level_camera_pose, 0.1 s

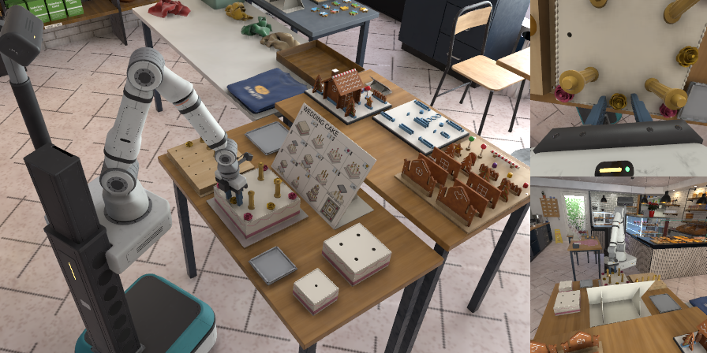R -102 1222 1276, 8 100 5, 75 -3 -67, 44. Base. Camera 1330, 0 66 75, 100 -1 0
R475806569508600505575497433044 B500500500

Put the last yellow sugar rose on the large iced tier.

R474799569
